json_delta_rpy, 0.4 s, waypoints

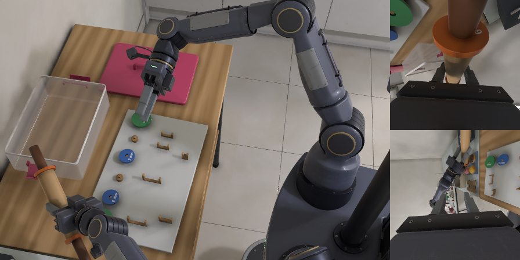R 551 -56 315, 4 93 -37, 2 -37 -93, 44. L 703 172 157, 81 -31 -49, 52 77 37, 43. Base. Camera 202 624 1303, 17 -55 -81, -95 -30 0

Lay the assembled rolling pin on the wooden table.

{"right": {"position": {"x": 0.0, "y": -0.1, "z": -0.1}}, "left": {"position": {"x": 35.2, "y": 12.3, "z": -32.0}, "rotation": {"roll": -1.6, "pitch": 11.5, "yaw": 14.6}, "grip": 0.30}, "base": {"forward": 0.0, "left": 0.1, "turn_left": 0.0}}
